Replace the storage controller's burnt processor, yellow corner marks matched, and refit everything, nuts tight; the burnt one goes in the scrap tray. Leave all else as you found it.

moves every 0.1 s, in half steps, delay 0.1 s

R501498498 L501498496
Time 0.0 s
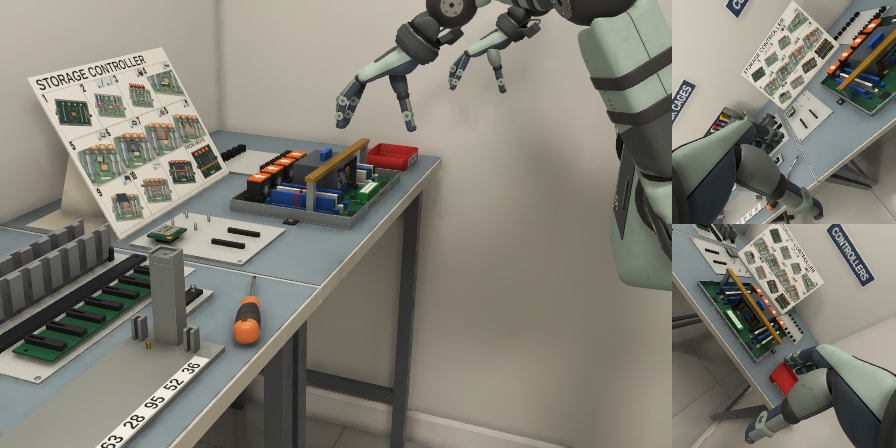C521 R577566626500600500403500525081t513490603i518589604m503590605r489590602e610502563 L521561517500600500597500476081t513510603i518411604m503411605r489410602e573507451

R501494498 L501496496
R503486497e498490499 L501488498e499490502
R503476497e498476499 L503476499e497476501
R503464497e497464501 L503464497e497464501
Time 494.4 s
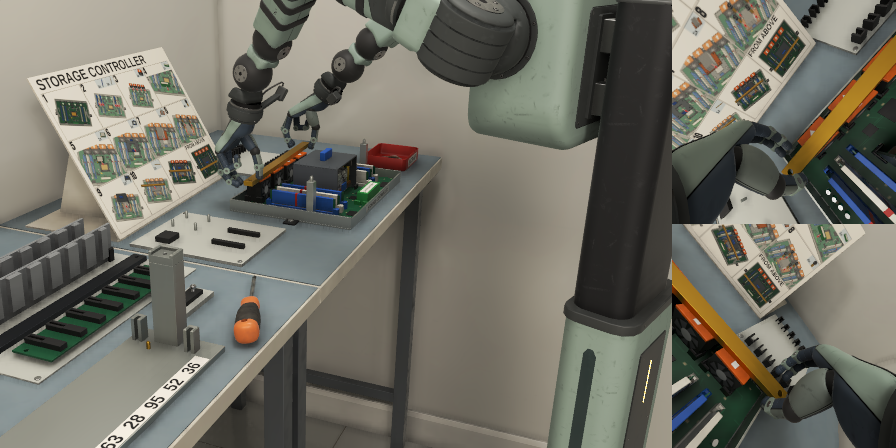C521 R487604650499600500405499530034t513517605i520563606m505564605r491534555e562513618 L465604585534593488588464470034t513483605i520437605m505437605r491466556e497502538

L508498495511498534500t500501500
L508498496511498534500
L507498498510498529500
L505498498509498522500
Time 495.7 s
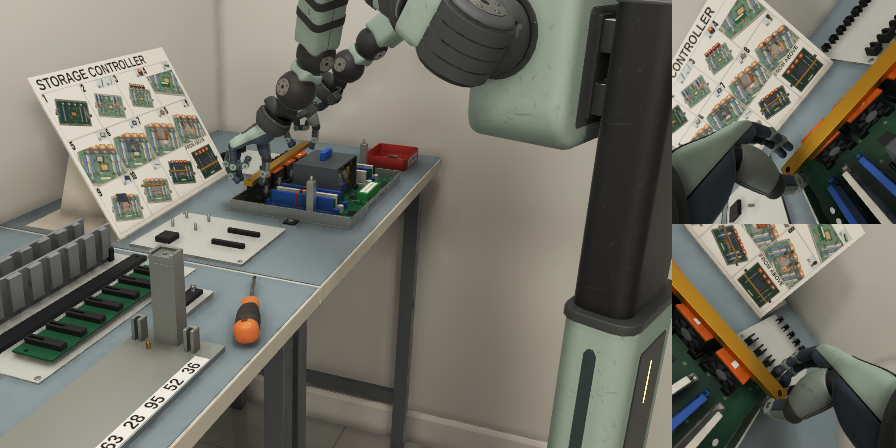C521 R487604650499600500405499530032t513517605i520562605m505561605r492534556e562513618 L466604584499600500595501470031t513482605i520440606m505439606r492466556e504497542

Rt500505500i500495500m501496500 Lt500495500i500506500m500506500
Rt500505500i500495500m500496500 Lt500495500i500506500m500505500
Rt500505500i500495500m500496500 Lt500495500i500507500m500506500
Rt500505500i500495500m500496501 Lt500495500i500507500m500506500
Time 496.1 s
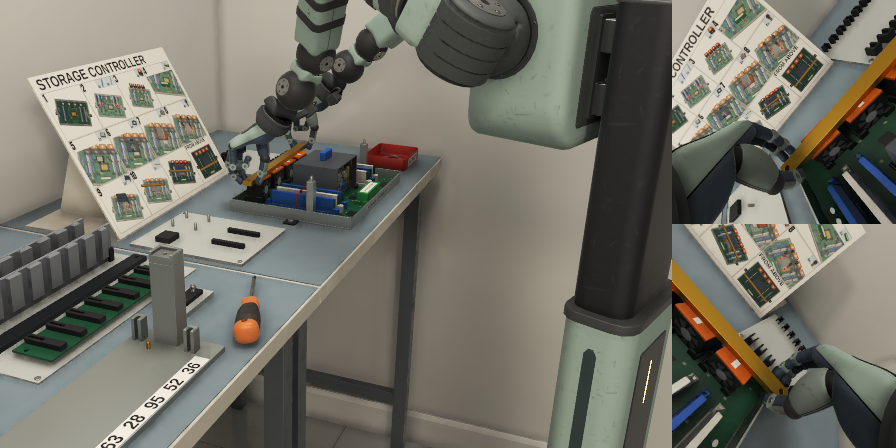C521 R487605650499600500405499530021t513523605i520556605m506557605r492534556e562513618 L466604584499600500595501470018t513477605i520447606m505445606r492466556e504497542

Rt500505500i500495500m500496501 Lt500500499i500502499m500506499
Rt500500499i501500500m500495500 Lt500492498i499506498m500503498r500500499
Rt500503499i500498499m500498499 Lt502478493i498511496m500507496r500500498
Rt501516495i499492498m500494497r500500499 Lt503467486i497516494m499512494r500500497
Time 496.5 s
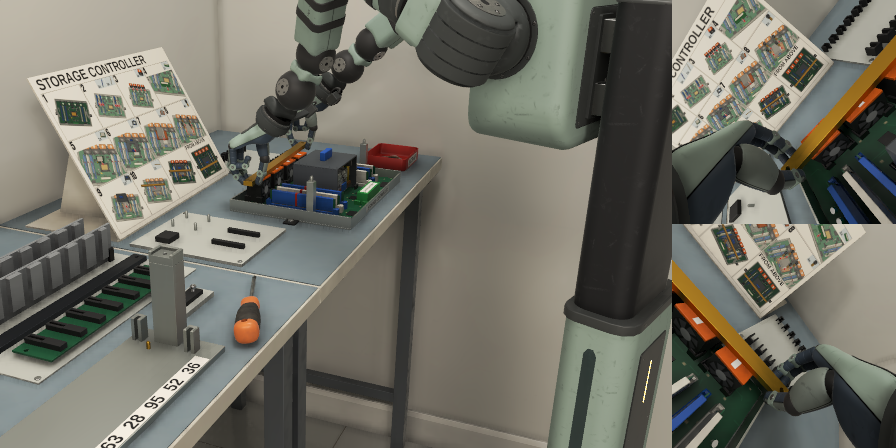C521 R487605650499600500405499530016t513524605i520553606m505553606r492534556e562513618 L466604584499600500595501470014t513477605i520450606m505450605r492466556e504497542

Rt503528489i498487495m499489494r500500497 Lt504464483i497518493m499514493
Rt504535483i497483493m499485492 Li496519492m499515493r500500498
R503496499 L501498498m500515492r500500498
R503494499r500500498 L501496498497498501500r500500498
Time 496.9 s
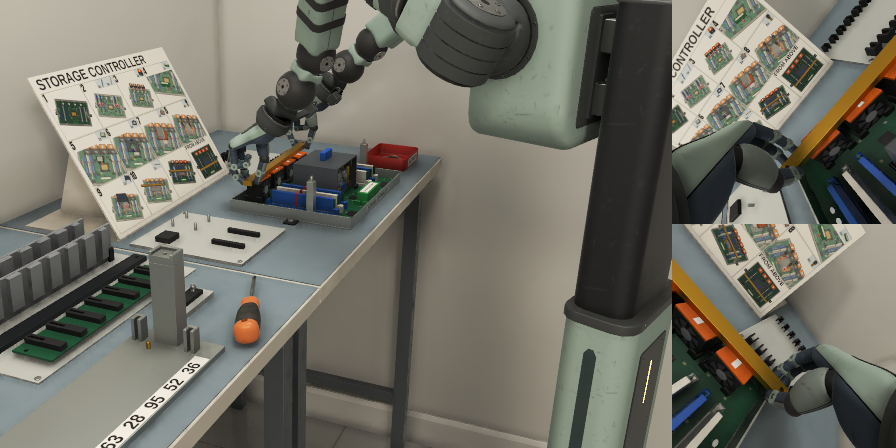C521 R487605650499600500405499530012t513527604i520551605m506552605r492534553e562513618 L466604584499600500595501470012t513475605i525450606m503450605r492466553e504497542

R503490499r500500498 L503490499i490519491r500500498
R503486499r500500498 L503484499
R501482496 L501484496t505465483i490520491r500500498
R501484496498498499500t503520489i499489496m499491496r500500498 L501490496t503481489i495510495m501507497r500500498
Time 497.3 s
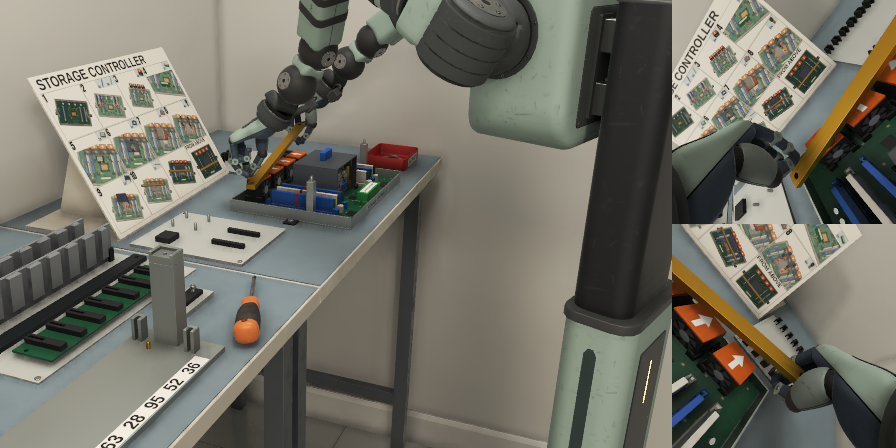C521 R487602650499600500405499530000t513542599i519545603m506545601r492534551e562512618 L466602584499600499596501471000t513454597i520461602m503461600r492466551e505496542

R501488498t503517490i498489495r500500498 L498488499t503492496r500500498
R501492498500500500500i498488495 L501492498t500519509i501493504m502489507r500500506
Rt503518489i497488495m498491496r500501498 Lt501515509i502496504m502492507
Rt503519489m498491496 Lt501513508m502494506
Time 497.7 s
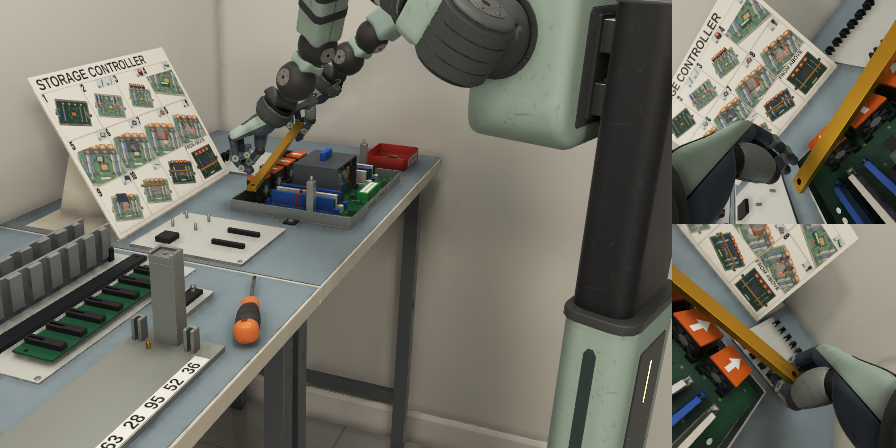C521 R487601650499600499405500530000t514542600i520545604m506544602r492534549e562511618 L466600585499600499596501470000t512452597i518460603m504463600r492467552e506495542

Li501500501m501496505
R503502497i496488494m500492496r500501499 L501496498t499510504i499503499m501495503r500500499
Ri496487494 L501494498t498509503i499503499r500500498
Ri496486494 Lt498509502i500503499m500495502
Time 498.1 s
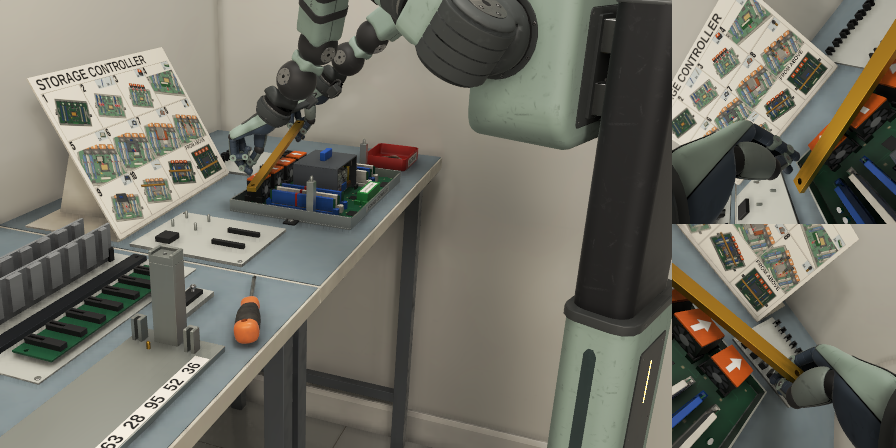C521 R487601650499600499405500530000t513545599i519544604m504541601r492535548e562511618 L466600584499600499596501470000t514453600i521457606m504463602r492466555e506494542

Rr500501499 Lm500495503r500500498
Ri498485493 Lt497509502i500502499r500500498
R503504497t504517490m500493497 L501490498t497512503i501498500m500492504r500500499
R503514497t504517490 L501480496t496519504i501490503m501485505r500500501
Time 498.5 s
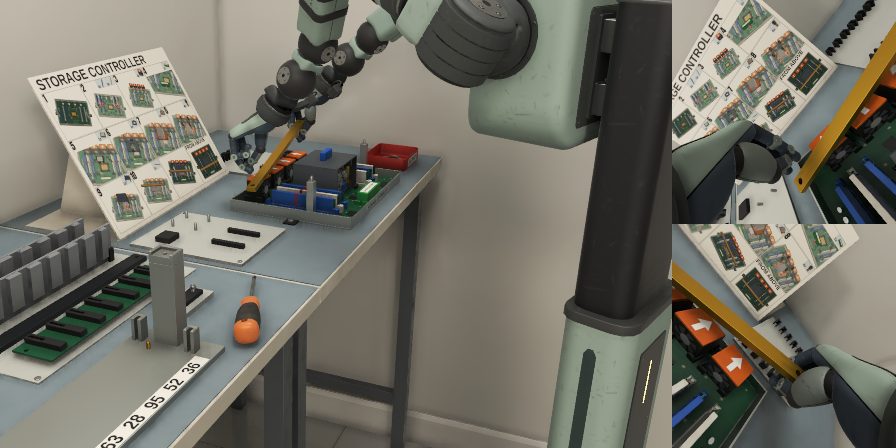C521 R487601650499600499405499530000t513546599i519542604m504540601r492536547e562511618 L466599584499600499596501470000t514454598i522459605m504464601r492466552e506494542

R504520495 L499466487t496525504i501484503m501480505r500500503
R504520495t506518489 L493458474t496525504i501484503m501480504r500500503
R504520495 L487460461501500498500t498515502i500490501
R504520495501500503500 L482468451t500506501i499495500
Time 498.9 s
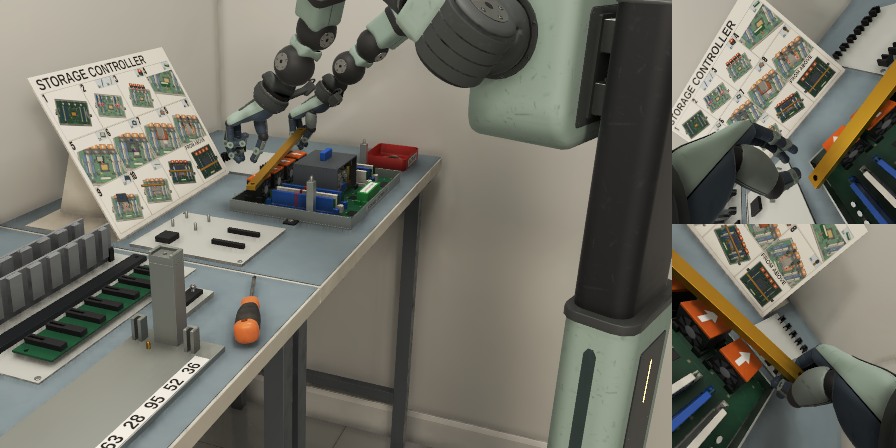C521 R487606650499600499405500530000t511545600i516542603m504535598r492536546e562514618 L464592581499600499596501470019t510477602i523444608m505445606r492466555e506488538

R504520495 L485478456i499498499
R504518495 L490486469t501500501i498500499
R503510497i500488494 L496492483t501499501i499500499
Lt501499501i499500499
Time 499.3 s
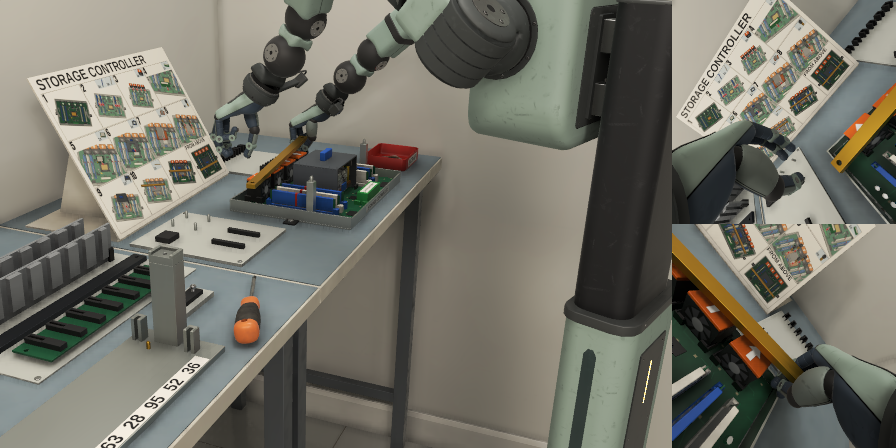C521 R488610649498600499405498530000t511545600i516542603m504535598r492536546e562517618 L461588573500600500596500470026t511480603i521442607m505442606r492466555e504483531

hold
Rt506519488 Lt501499501i499501499
L503498499
Lt501502501i499497500m500502499
Lt500510502i498487502m499512491
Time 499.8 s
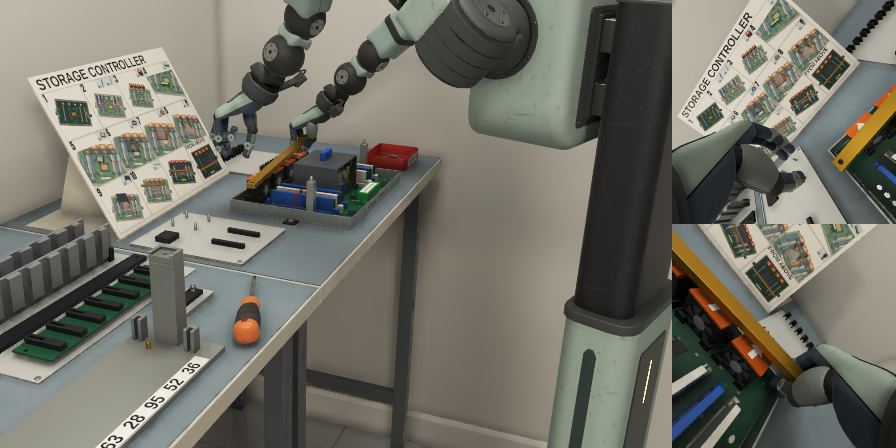C521 R488611649498600499405498530000t512545600i518542603m505536599r492536546e562517618 L461588573500600499596500470024t512479605i520443606m505442606r492466555e504482530

Rt507518488 Lt501522501i497476501m499518477
Lt501527499i495473498m500519463
Lt501523497i495481496m501509468
Li496490497m501502480
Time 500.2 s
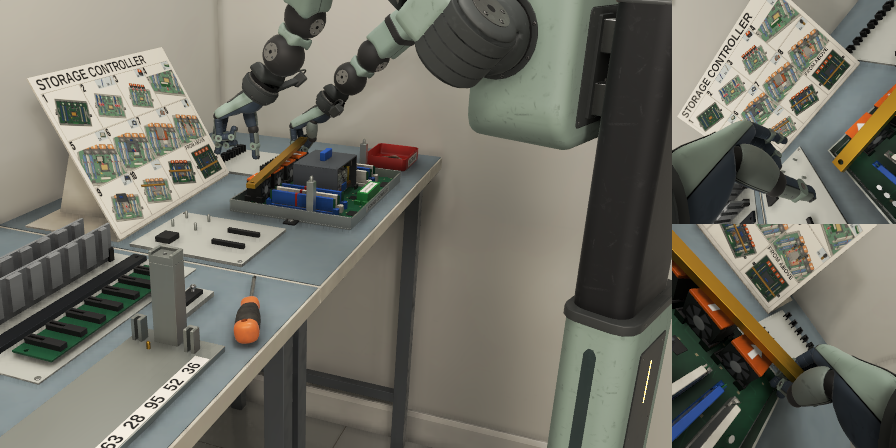C521 R488611649498600499405498530000t512545600i518542603m505536599r492536546e562517618 L461588573500600499596500470048t513501606i516417606m504463576r492466555e504482530

Ri499488495 Lm500500492
Rt506517487m499497500
Rt505515489i501490496m498499501 Lt500499500i499501500m500501498
Rt501506495i503497500m497500502 L501500498501498496500t500496501i500505501
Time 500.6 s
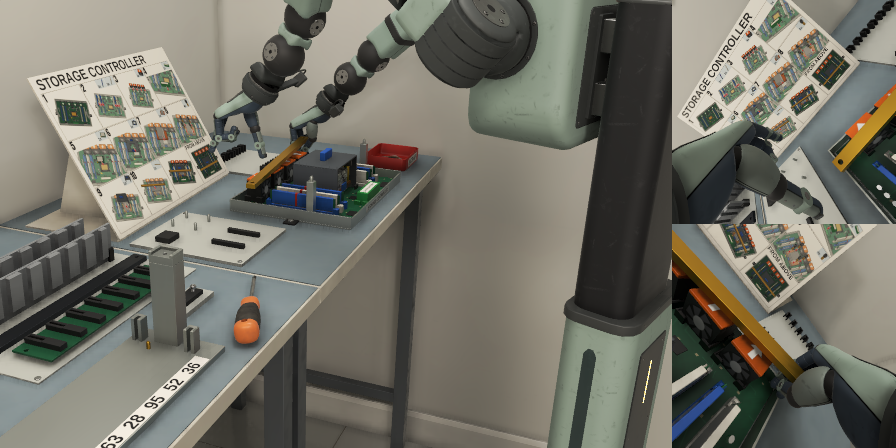C521 R488611649498600499405498530000t512543600i517540604m504534598r492536546e562517618 L461588573500600499596500470061t513510603i513411604m505463563r492466555e504482530

Rt497499498i502504503m497503503 L501500498503494493500t500493501i500508501
Rt496493501m498502501 L499498497505490487500t500490501i500510501
Rt497493501i499505501m498502500 L500500496506486483500t500489500i500510500
Rt497493502i500504501m498503501 L500500496510482480500t499489500i499510500
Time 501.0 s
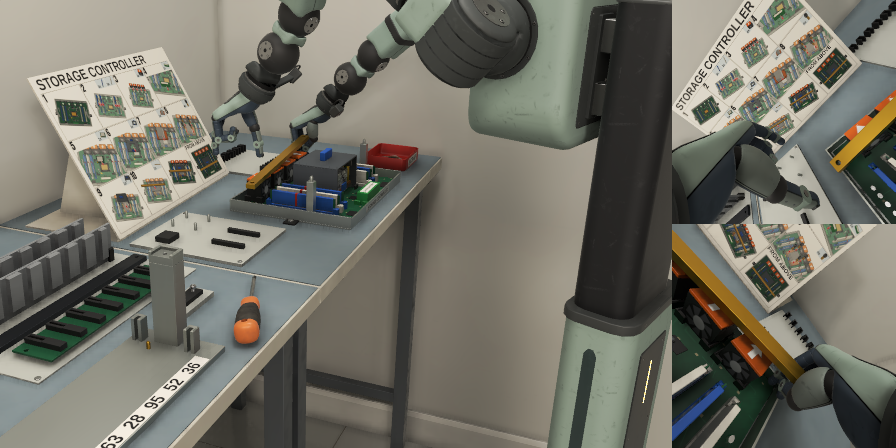C521 R488611649498600499405498530000t512547596i520543606m504535600r492536546e562517618 L461588573507600502597494476047t513502605i513421605m505464562r492466555e502482528

Rt497492502i500505500m498504501 L499500497512480474500t500489500i500511500
Rt497489504i500508500m498506502 L499500497512480473500t500489500i500511500
Rt497488505i499508500m499506502 L500502496512480474500t500488500i500512500
Rt497488505i498504498 L501502496510480474500t500490500i500512500
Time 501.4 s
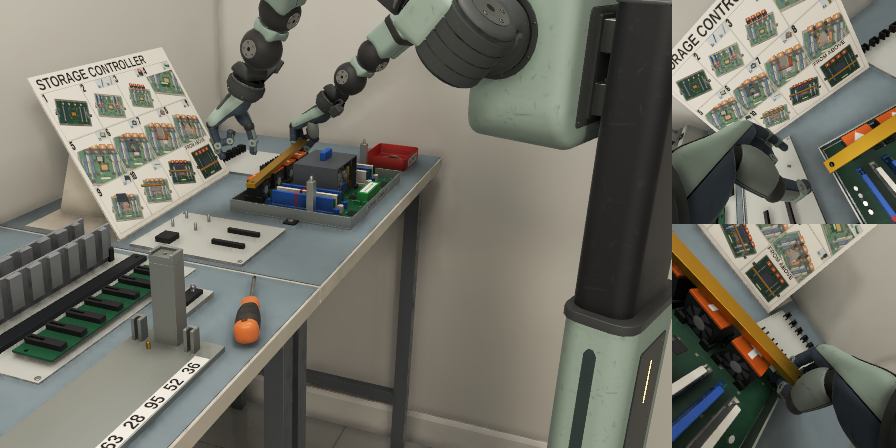C521 R488611649498600499405498530000t512544596i520549606m503537600r492536546e562517618 L461588573525596513597477489028t513489605i513434605m505464562r492466555e497484522

R503498499t496489505i499500499m500504501 L500502496510480474500t500492500i500505500
Rt496496501i499496499 L500502496512478474500t500493500i500504500
Rt497497501i500498501m500503501r500499502 L500502496512478474500t500497500i500503500
Rt499496501i501500501m500505503r500499504 L501502496512480474500t500500499i500501500
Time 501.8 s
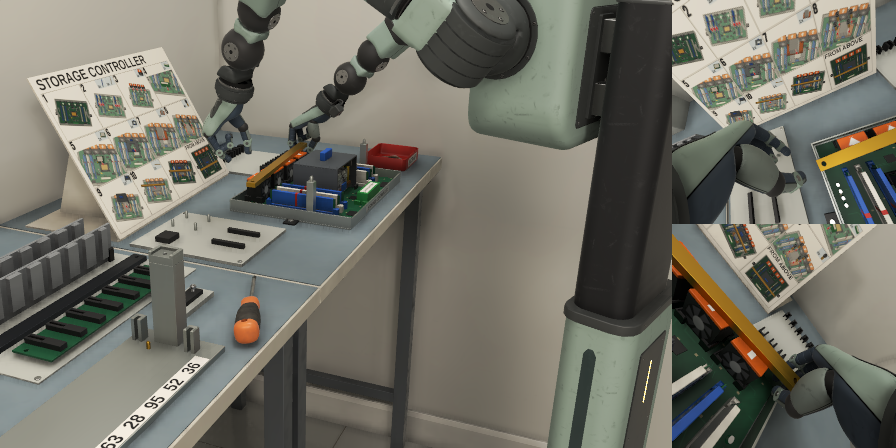C521 R488611649498600499405498530000t510534600i519550605m503542601r492536547e562517618 L462589572540588526591458502014t513479605i513442605m505464562r492466555e491487516

Rt500493502i501502501m501506504r500499504 L501502496512480474500t500490497i501511497m500500499r500500499
Rt501493502i501502500m500506503r500499505 L501502496510480474500t500498500i500501500m500499500r500500501
Rt501495502m500505502r500499504 L500502496510478474500t501491498i501509498m500500499r500500499
Rt501497502m501503501r500499504 L501504496512478474500t502484495i503515495m500500498r500500498
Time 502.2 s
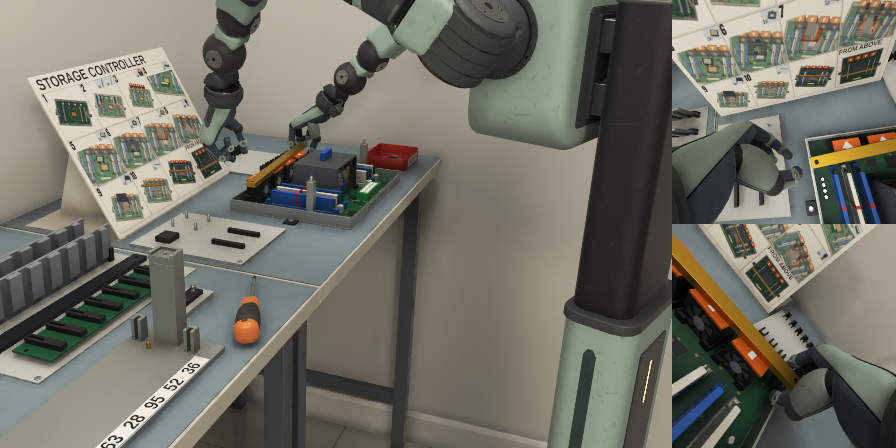C521 R488611649498600499405498530009t510528602i520551605m503549605r492535552e562517618 L462590572551576540579440511006t513474603i513447604m505463562r492466555e486491509

Rt501499501r500499503 L501504496512480474500t499503501i499497501m500500501r499500500
Rt502500501 L501504496512480474500t499507502r500500501
L503502497512478473500i498489503
Rm501501499 L504502495510480474500i499495501
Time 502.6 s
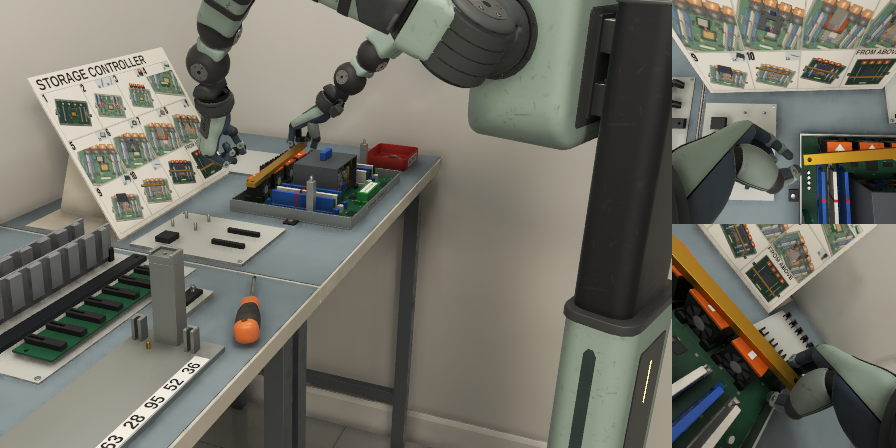C521 R488611649498600499405498530012t511526604i520552605m504551606r492534555e562517618 L462590572557561555564425517006t513474604i513447605m505463562r491466555e481496502

L503504497512480474500
Rt501500501 L503504497512478474500
L503504497512478474500
L505504498510480474500
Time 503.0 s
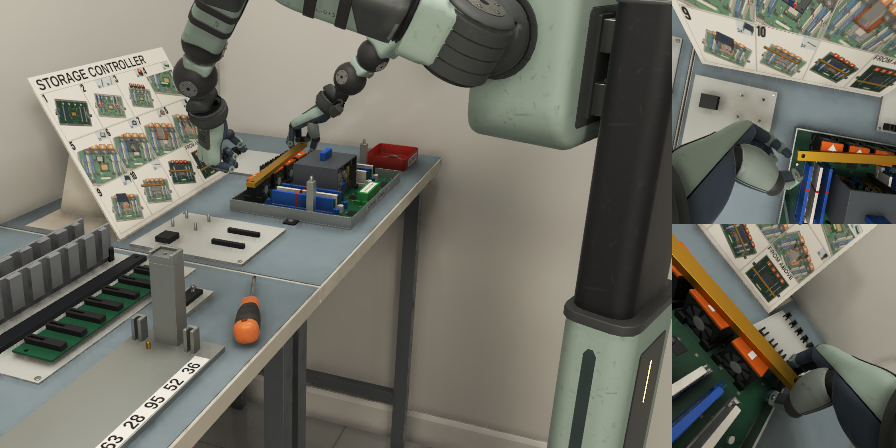C521 R488611649498600499405498530013t512526604i520552605m505552605r492534555e562517618 L462591572557544569544412519010t513477604i513445606m505463563r492466555e477503495

L505504498512480473500
L505506498512480474500
L505508498512478474500
L507514498512478474500
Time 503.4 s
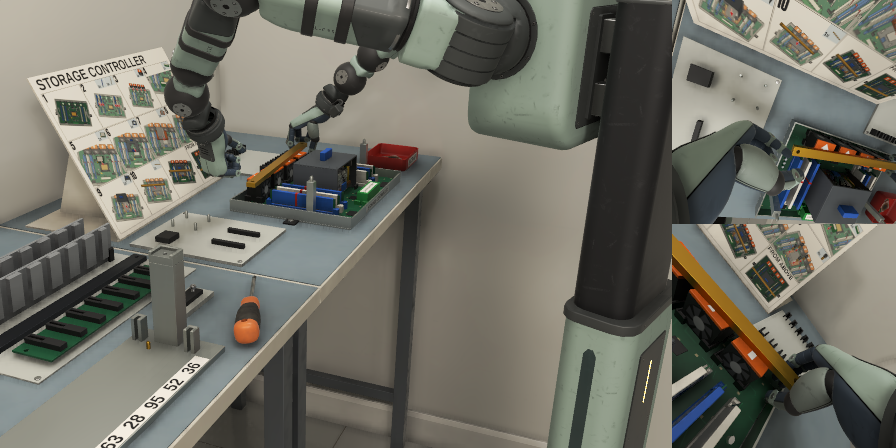C521 R488611649498600499405498530013t513527605i520552605m505552605r492534555e562517618 L462592572553526581523404516010t513477604i513445606m505463563r492466555e475510489

L507522498510480474500
R501498496 L507532503508486479500
R496496492500498500500 L509542505507490488500
R495494492 L506542507
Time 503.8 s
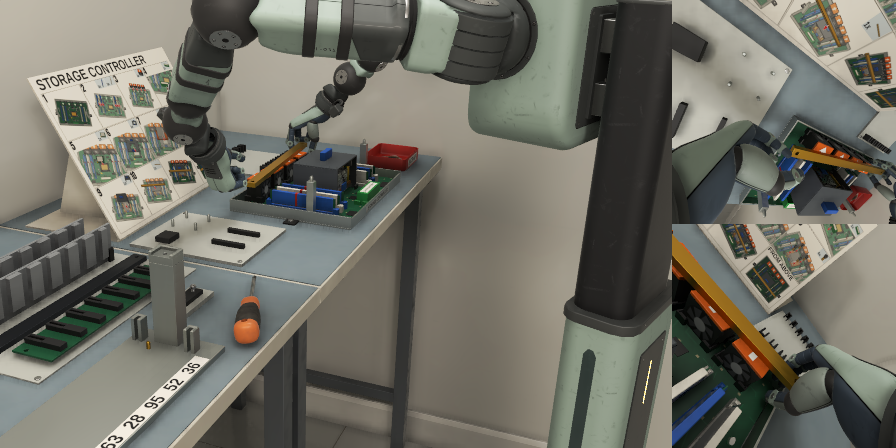C521 R487611648498600500404499530013t513527605i520552605m505552605r492534555e561517618 L463598573545512589504401511010t513477604i513445606m505463563r492466555e474519484

R495494490500498500500 L507532505
R498496493500498500500 L505516504
hold
hold
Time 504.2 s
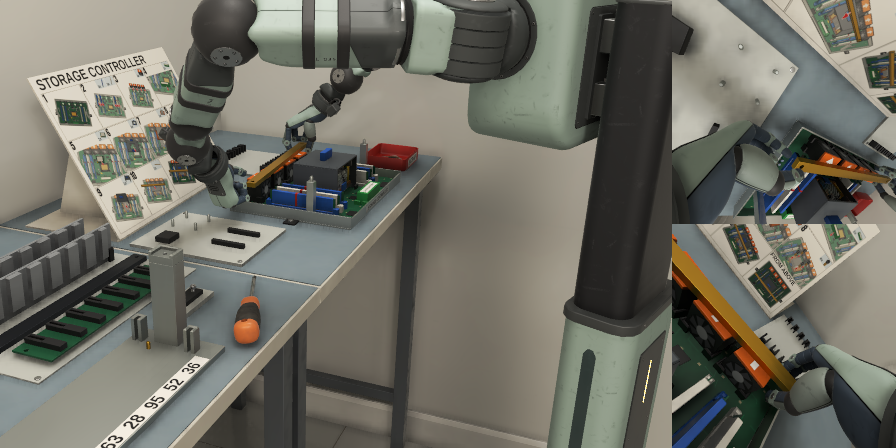C521 R486610647499600500404499528013t513527605i520552605m505552605r492534555e561517617 L464604574544510589503401510010t513477604i513445606m505463563r492466555e473525486

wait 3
R506498500 L504496501
hold
R504498501
hold
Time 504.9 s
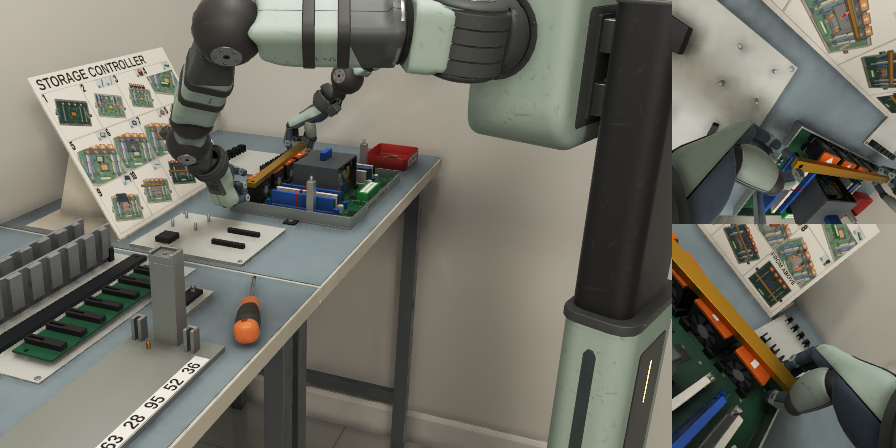C521 R486610647499600500404499528013t513527605i520552605m505552605r492534555e561517617 L464604574544510589503401510010t513477604i513445606m505463563r492466555e473525487

hold
L507504505500498500500
L509510510
L514508514
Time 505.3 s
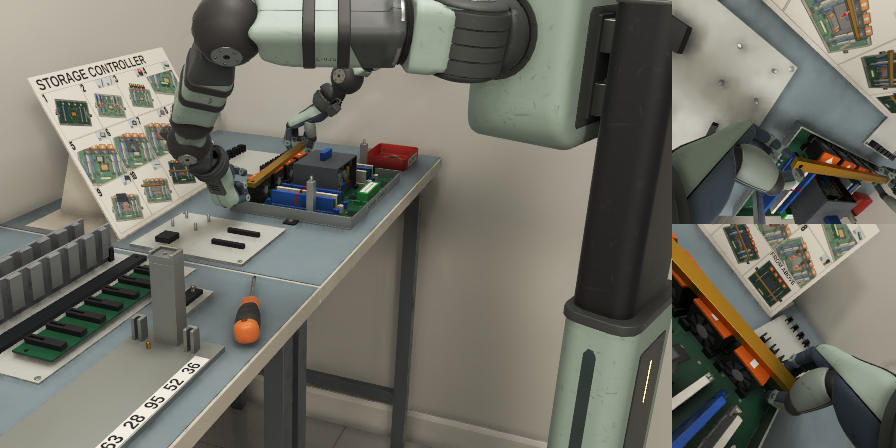C521 R486610647499600500404499528013t513527605i520552605m505552605r492534555e561517617 L464604574543510590503401510010t513477604i513445606m505463563r492466555e473525487

L517500517
L517498517
L515498516
L511498511
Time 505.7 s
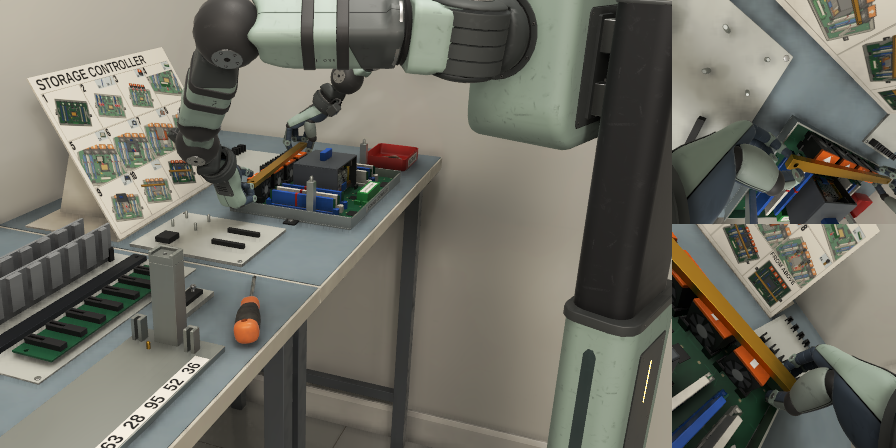C521 R486610647499600500404499528013t513527605i520552605m505552605r492534555e561517617 L467605578543510590503401510010t513477604i513445606m505463563r492466555e473526489

hold
hold
hold
Lt500497500i500504500
L501498496t500495500i500506500
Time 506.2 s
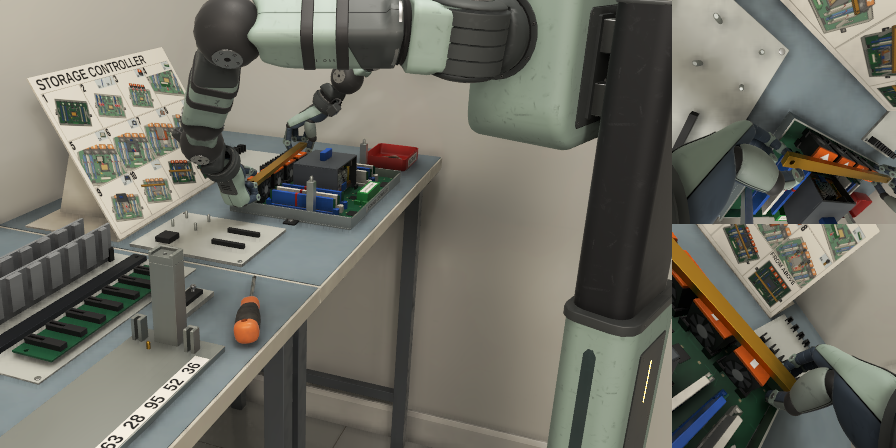C521 R486610647499600500404499528013t513527605i520552605m505552605r492534555e561517617 L468605579543510590503401510010t513477604i513445606m505463563r492466555e473526490

hold
L503498499t500496500i500505500
Lt500496500i500500499
Lt500496500
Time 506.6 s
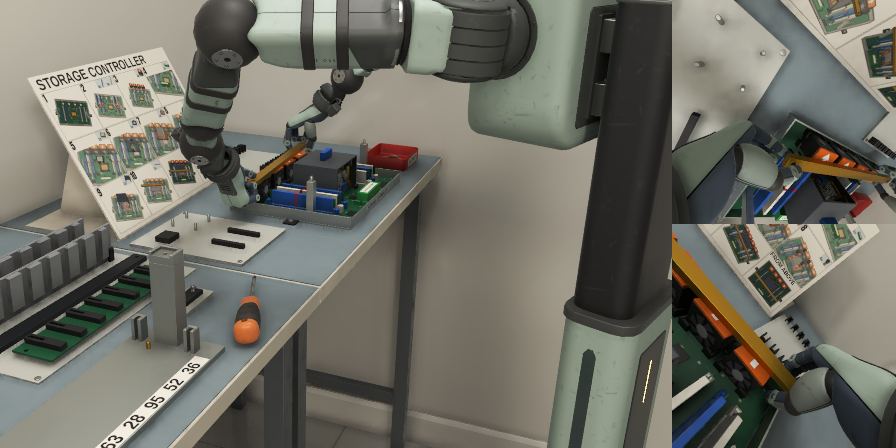C521 R486610647499600500404499528013t513527605i520552605m505552605r492534555e561517617 L467605579543510590503401510002t513472604i513450606m505463563r492466555e473526490

Lt500496500
Lt500496500
Lt500496500i500499500
Lt500496500
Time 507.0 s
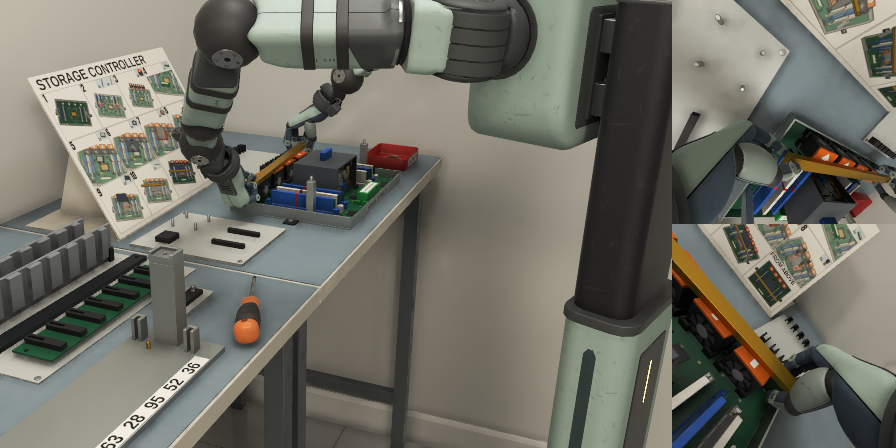C521 R486610647499600500404499528013t513527605i520552605m505552605r492534555e561517617 L467605579543510590503401510000t513467604i513448605m505463563r492466555e473526490

Lt500497499i500504499
Lt501489495i502513496m500500497r500500498
Rt500503500i500498500m500499500 Lt502482491i503520492
Rt500503499i500499500m501500500 Lt503481490i504520491r500500497
Rt501510497i499496499m500496499r500500499 Li504520491m500500497
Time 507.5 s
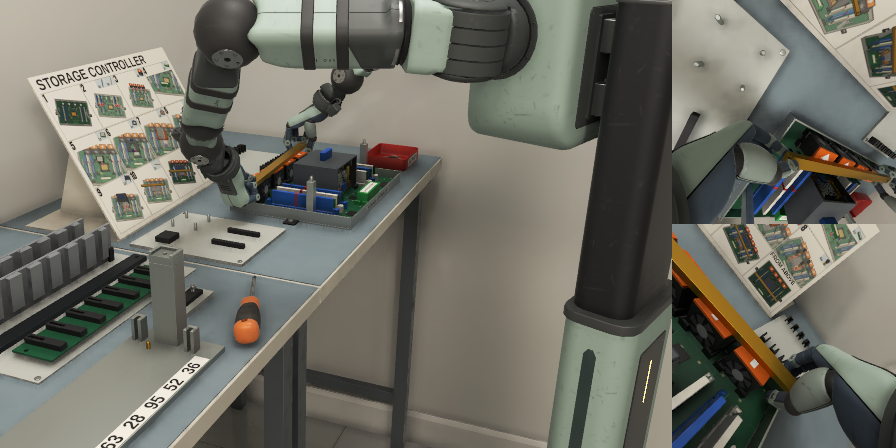C521 R486610647499600500404499528012t513527605i520551605m505552605r492534555e561517617 L467605579543510590503401510000t513463603i513450605m505463561r492466554e473526490

Rt500502500i500499500m500499500r500500501 Li504519492r500500498
Rt500502500i500498500r500501500 Lt502483492m500500497r500500498
R503494499t501509497i499495498m500496498r500500499 Lm500500497r500500498
R500488500t500498500i500499500m500500501r499500500
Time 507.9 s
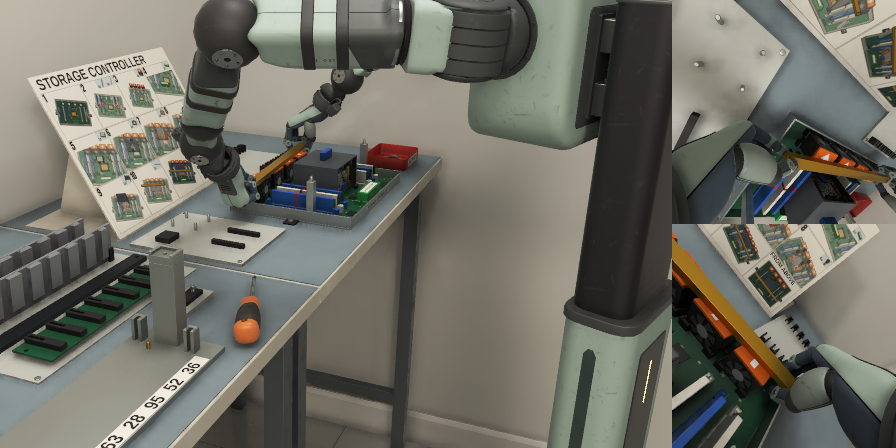C521 R486610647499600500404499528005t513532604i520549605m505550605r492534556e561517617 L467605579543510590503401510000t513463603i513451604m505463558r492466552e473526490

R500486500m500499501r500500501 L503496499m500500498r500500498
R503488499t499493502i501502501r500500501 L503492499m500500498r500500498
R504488500t499496501 L504490500
R504488500t499498501i501501500 L504490501
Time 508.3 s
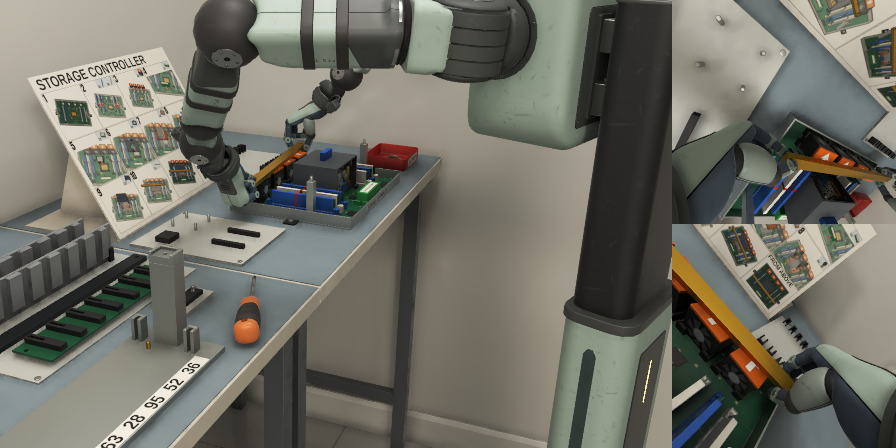C521 R486608647499600499404499528006t513530604i520549605m505549606r492534556e561516617 L467605579543510590503401510000t512463603i513451604m505463555r492466549e473526490

R503488499 L502488501t504482492m500499498r500499499
R503488499 L502488501
R503490499i500499500 L503490499
Rt501502500i499498500
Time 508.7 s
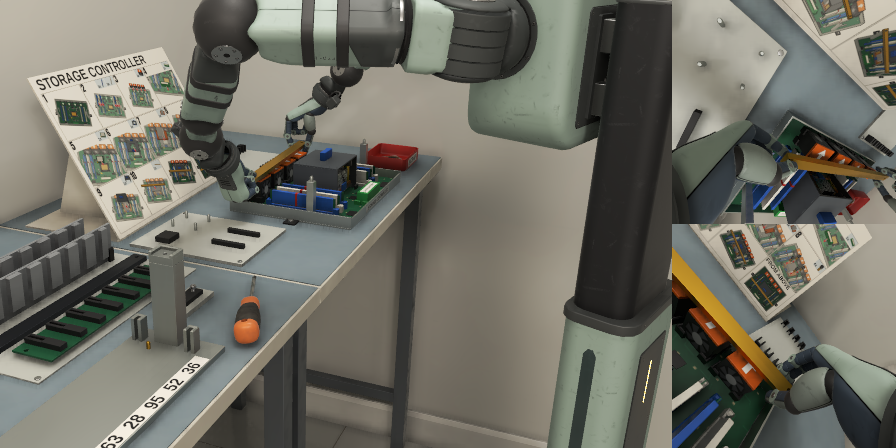C521 R486606647499600500404499528010t512527605i521550606m505549606r492534556e561514617 L467603579543510590503401510000t511464603i513452604m506462553r492465548e473525489

R504496500t501503500 L504496500t505481491i503517492r500499499
hold
Rt501503499i499498500
Rt500503499
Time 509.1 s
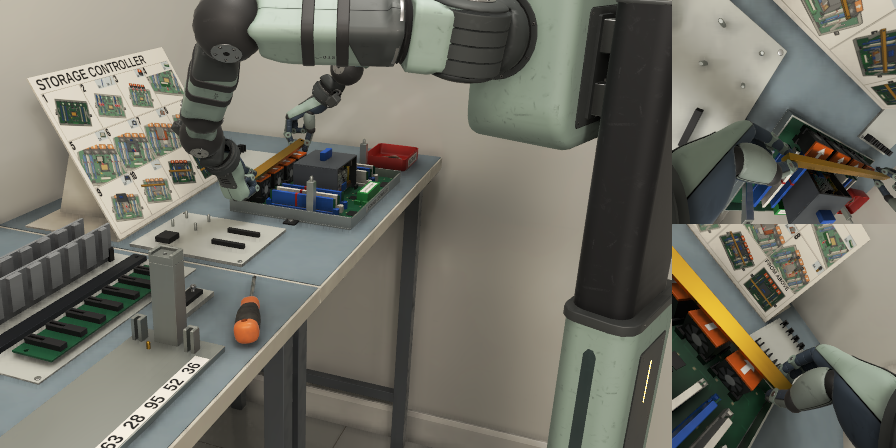C521 R486605647499600500404499528008t513528605i520549606m505549606r492534556e561513617 L468602579543510590503401510000t511464603i518452604m506462553r492464547e473524489

Ri500498499 Lt507484492i497515493
Rt500502499 Lt508487495i496512495
Lt509490496i497510496
Lt506491497i501506498
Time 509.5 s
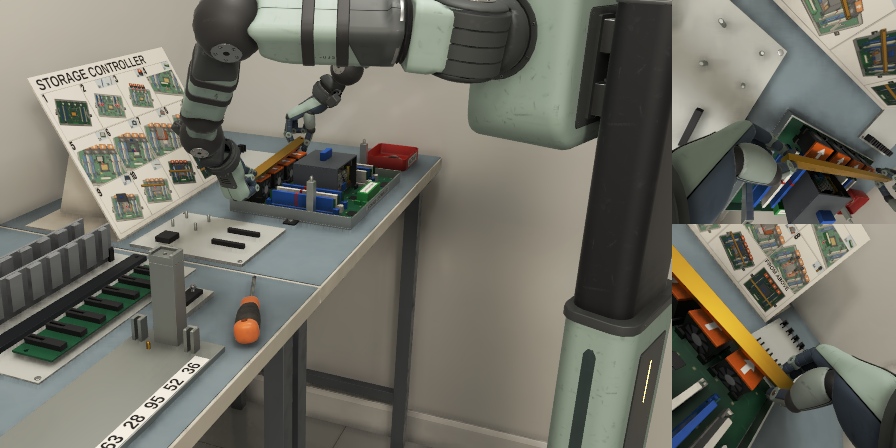C521 R486605647499600500404499528006t513530605i520548605m505549606r492534556e561513617 L468602579543511590503401510000t512464603i513452604m506462553r492464547e473524489

Lt502492497
Lt498494498i501506498
Lt497496499
R503496499 L503498499t496497499
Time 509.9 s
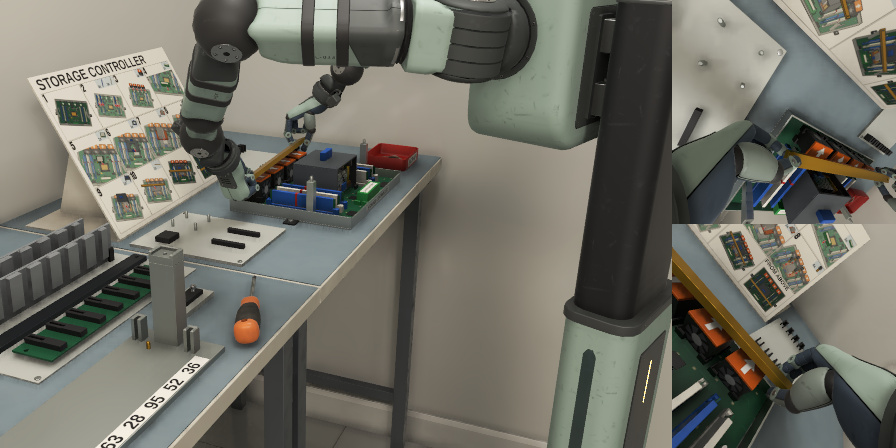C521 R486605647499600500404499528005t513531604i520548605m505549606r492534556e561513617 L468602579543510590503401510000t518463603i513449605m506462553r492464547e473524489

Li501507498
L503496499i501506498
R504492500 L503490499m500500501
R505482498i499500500 L504482500
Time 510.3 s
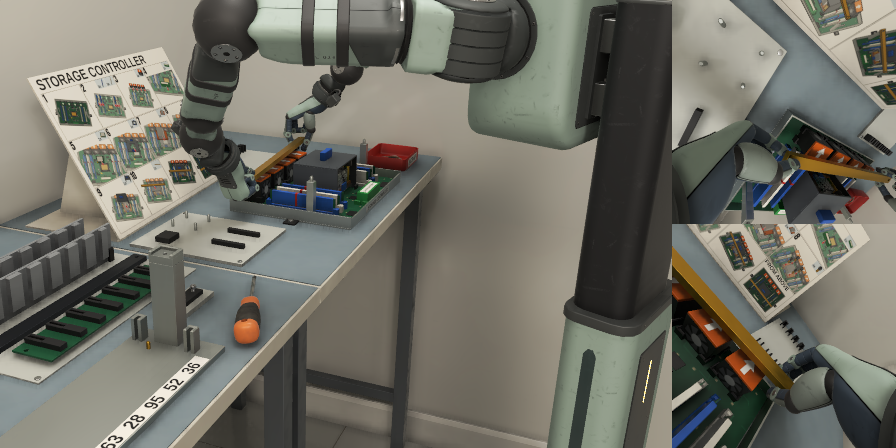C521 R486605647499600500404499528005t513531604i520548605m505549606r492534556e561513617 L468602579543510590503401510000t515464604i513449605m506462553r492464547e473524489

R508472496 L507472498
R510464495500502500500t499500500 L508464496501502503500r500500501
R523460489500504500500 L517462494500504504500
R536462484500504500500i500499500 L527464491502504507500
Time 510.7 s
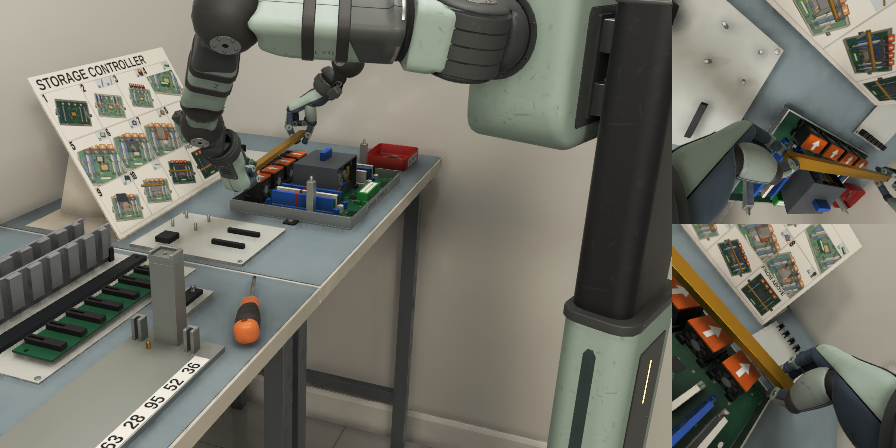C521 R487600647499600500404499529006t513531604i519549605m505549606r492534556e562508616 L468597579543510590503401510000t514464604i513449605m506462553r492464547e474521487

R551472477498506499500 L539472487504506512500
R562484470497508501500i501499500 L547484483503508514500
R565494469499508502500t501500500 L549494484503508514500
R563498468500508500500 L549496484506508513500
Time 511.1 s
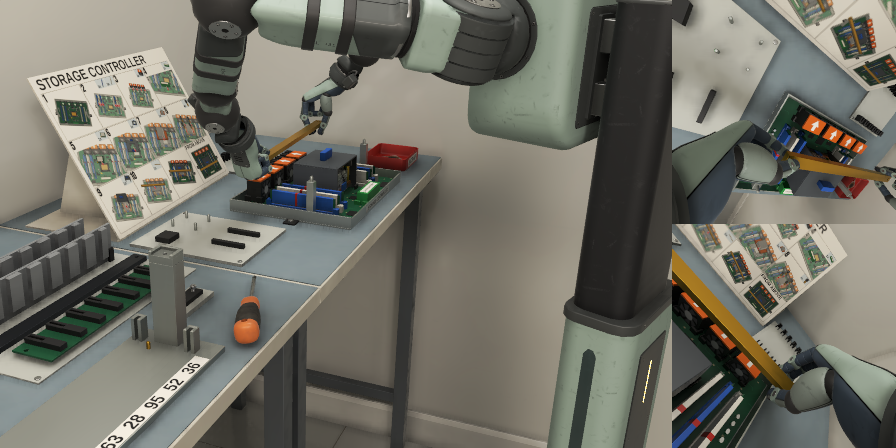C521 R497594642499600499406499533006t512530604i520549606m505549606r492534556e567496615 L476591576546512588512401507000t514464604i513449605m506462553r492464548e475515482

R563498468500508500500 L549498484506508513500
R562498470500508500500t500501500 L547500483505508515500
R557500472498508499500i500498499 L542500486504508512500
R550504476498506499500i499498499 L537502488505506510500
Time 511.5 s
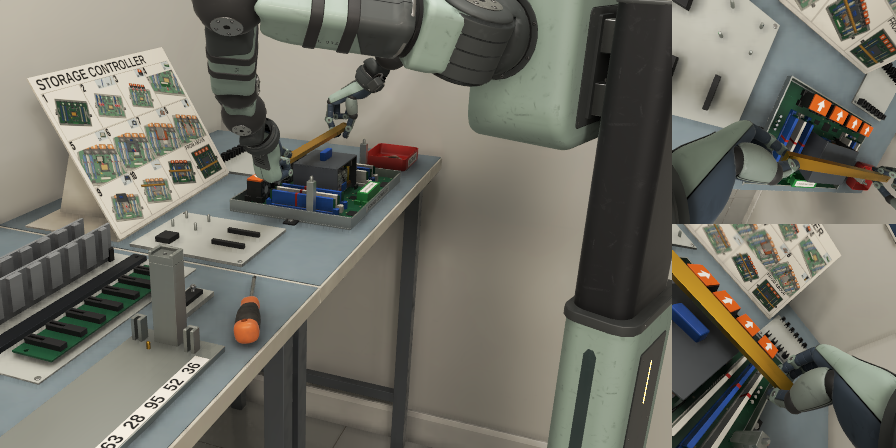C521 R511594635498600500408498539007t513529605i520549606m505549606r492534556e571488614 L486591572550513585522403502000t514464604i513449605m506462553r492464548e475514478

R534508483500504500500t500502499 L527506491504504508500t500497499
R519510490 L515510495
L507508498
Rt500502500
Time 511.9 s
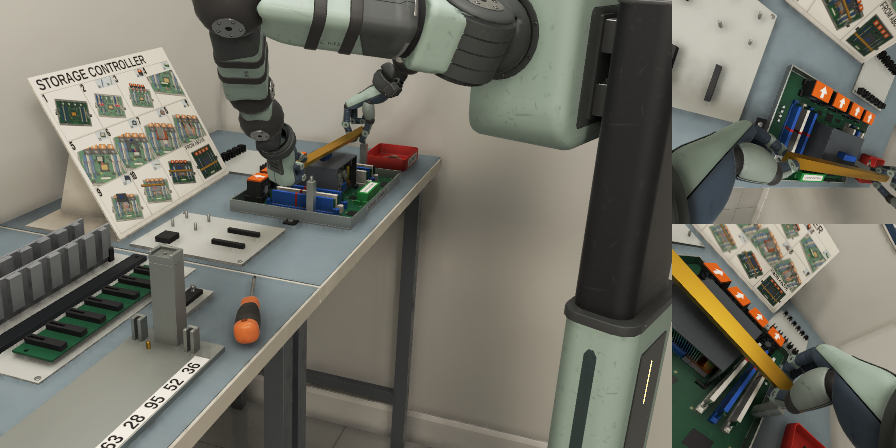C521 R518596632498600500409498542006t513529604i520548605m505549606r492534556e573486614 L491593570552514584528404499000t514465604i513449605m506462553r492464548e475515476

hold
hold
R504498500500502500500
hold
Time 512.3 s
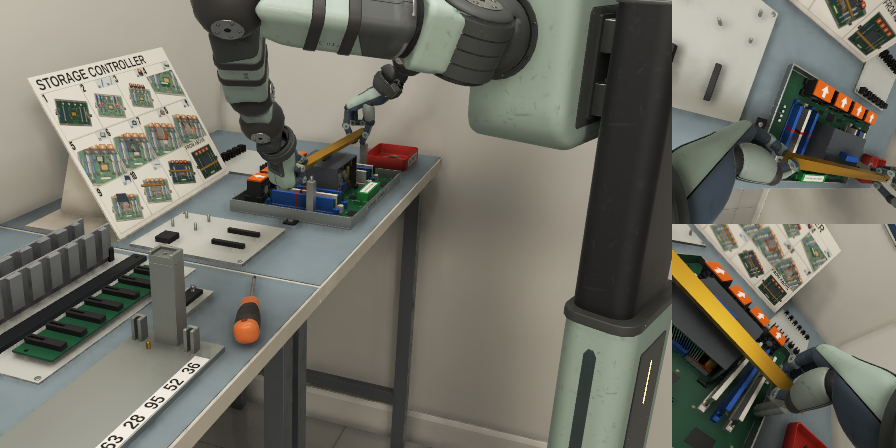C521 R518596632498600500409499542006t513530605i520548605m505549606r492534556e573486614 L492593571552514584527404499000t513465604i513449605m506462553r492464548e475515476

R503498499500500500500t500502499 L502498501499502497500
R502500501 L502500501498502495500
R502502501 L500502500495500490500
R502504501i501500500 L500504500492500482500
